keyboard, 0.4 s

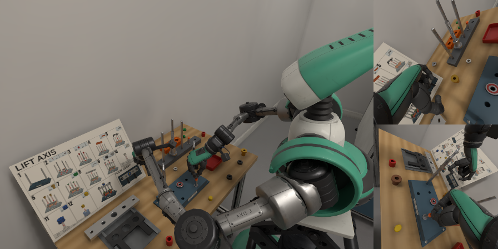R 46 646 657, -2 100 1, -99 -1 -10, 0, tips 13 41 124, 17 49 125, 6 45 63, -10 43 56, -22 42 51. L -154 618 667, 0 100 0, 31 0 -95, 27, tips 16 -18 106, 16 -76 107, 6 -44 74, -10 -41 66, -21 -39 60. Base. Camera 1498, 1 51 86, 100 -1 0

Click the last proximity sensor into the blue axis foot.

R> r10
